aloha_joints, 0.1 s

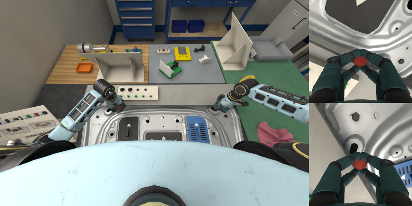R joints 41 80 -72 103 74 -63 -131, 378 -411 25, 0 0 -100, -92 39 1, 0, tips 19 -5 130, 19 6 130, -19 5 130, -19 -6 130. L joints 5 37 -27 115 -145 99 156, 373 225 25, 0 0 -100, -50 86 0, 0, tips 19 5 130, 19 -7 130, -19 -6 130, -19 6 130. Torso joints 915. Base. Head 0 64. Camera 115 -1 634, 43 0 -90, 0 -100 0
[0.092, 0.645, -0.470, 2.000, -2.523, 1.732, 2.726, 0.00, 0.019, 0.005, 0.130, 0.019, -0.007, 0.130, -0.019, -0.006, 0.130, -0.019, 0.006, 0.130, 0.718, 1.398, -1.259, 1.802, 1.298, -1.093, -2.289, 0.00, 0.019, -0.005, 0.130, 0.019, 0.006, 0.130, -0.019, 0.005, 0.130, -0.019, -0.006, 0.130, 0.915, 0.000, 0.000, 0.000, 0.001, 1.120]

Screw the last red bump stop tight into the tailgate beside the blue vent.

[0.090, 0.645, -0.470, 2.002, -2.523, 1.733, 2.729, 0.00, 0.018, -0.005, 0.125, 0.019, 0.010, 0.122, -0.019, 0.011, 0.121, -0.019, -0.011, 0.121, 0.720, 1.395, -1.263, 1.799, 1.296, -1.094, -2.776, 0.00, 0.018, 0.005, 0.125, 0.019, -0.011, 0.121, -0.019, -0.011, 0.122, -0.019, 0.009, 0.122, 0.915, 0.000, 0.000, 0.000, 0.002, 1.120]
